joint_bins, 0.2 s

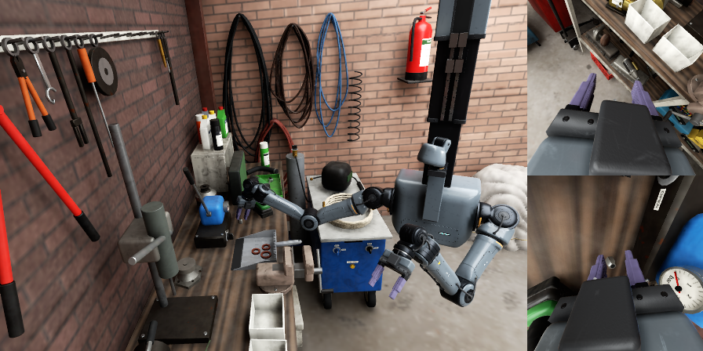R joints 24 56 64 64 17 -105 -142, 208 -917 64, 19 -29 -94, 73 -60 33, 36. L joints 47 -17 -30 103 -8 -101 23, 576 -93 204, 73 -29 -62, -36 -93 0, 66. Torso joints 231. Base. Camera 1442 36 1015, -77 -49 -42, -50 86 -8

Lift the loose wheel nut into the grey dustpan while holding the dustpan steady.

134 143 131 100 114 131 116 115 128 128 128 128 128 128 128 179 128 128 128 128
